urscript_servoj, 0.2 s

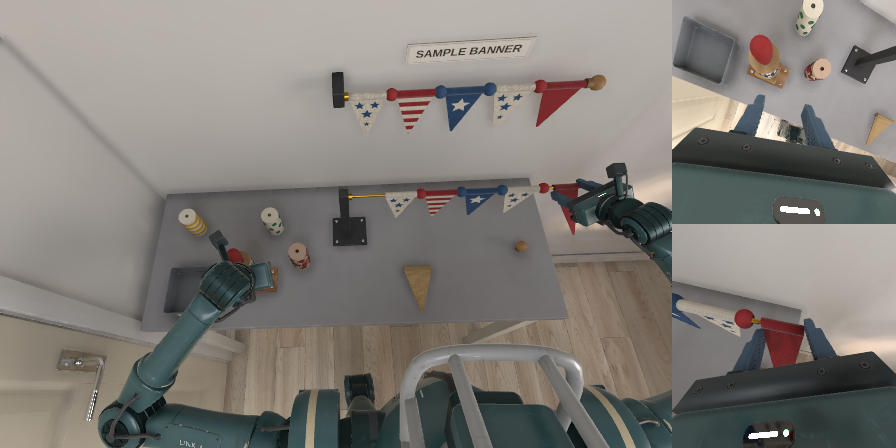R joints 66 75 -55 106 -109 58 5, 559 -374 217, 73 12 -67, 36 -91 22, 54. L joints 50 82 -20 130 -92 105 53, 365 363 243, 35 7 -94, 19 -98 0, 52. Torso joints 403. Base. Camera 136 146 990, 42 4 -91, -2 -100 -5
servoj([1.1479, 1.3088, -0.9513, 1.8554, -1.9110, 1.0148, 0.0875]) # right
rq_move(129) # right
servoj([0.8665, 1.4282, -0.3438, 2.2628, -1.6070, 1.8267, 0.9228]) # left
rq_move(135) # left
set_torso([0.403])
set_base([0.000, 0.000, 0.0000])

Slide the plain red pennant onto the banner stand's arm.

servoj([1.1535, 1.2796, -0.9532, 1.8874, -1.9557, 1.0420, 0.1460]) # right
rq_move(135) # right
set_base([0.000, 0.000, 0.0001])
